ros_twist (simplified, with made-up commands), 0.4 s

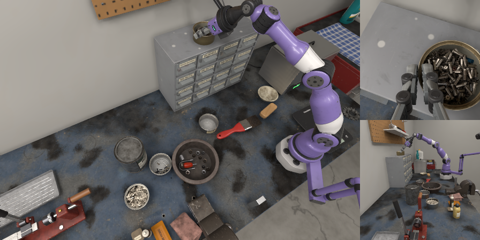R 484 -192 342, 64 -31 -71, -39 -92 4, 5. Camera 404 399 748, 11 -50 -86, -97 -26 2

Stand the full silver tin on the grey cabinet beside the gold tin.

twist: {linear: {x: 0.000, y: 0.000, z: 0.000}, angular: {x: 0.00, y: 0.00, z: 0.00}}
gripper: {position: 0.022}
